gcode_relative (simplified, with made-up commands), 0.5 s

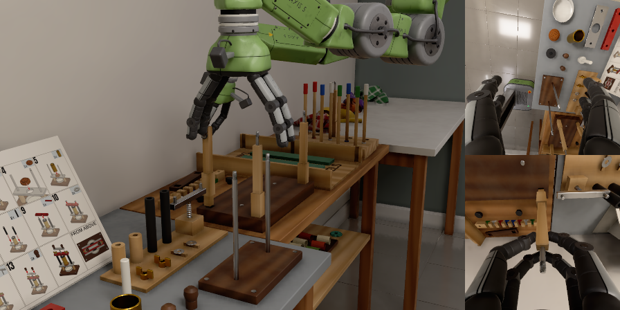R 586 255 999, 45 1 -89, 0 100 1, 11, tips 18 -14 146, 18 14 146, -18 4 145, -18 -5 145. L 253 668 1108, 0 0 -100, 99 11 0, 126, tips 18 74 147, 18 -74 147, -18 -74 147, -18 74 147. Base. Camera -150 1404 1301, 48 -84 -26, -87 -49 -2

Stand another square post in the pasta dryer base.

T1 G91 G1 X-0.3 Y0.3 Z-23.6 A0.0 B0.0 C0.0 S0.0
